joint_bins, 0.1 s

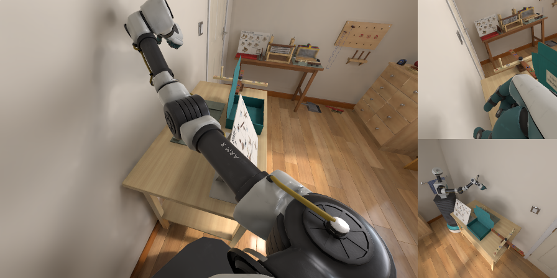R joints 85 7 44 -29 -71 94, 772 -391 458, 80 6 -59, 8 -100 0, 16, tips 15 26 125, 15 69 125, 7 44 74, -10 40 66, -21 39 59. Torso joints 319. Base. Head -40 42. Camera 86 -54 622, 53 -48 -70, -64 -77 4

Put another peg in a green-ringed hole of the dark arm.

128 128 129 128 128 128 41 128 128 128 128 128 128 128 128 128 128 128 128 128 128 128 128 131 131 127 128 128
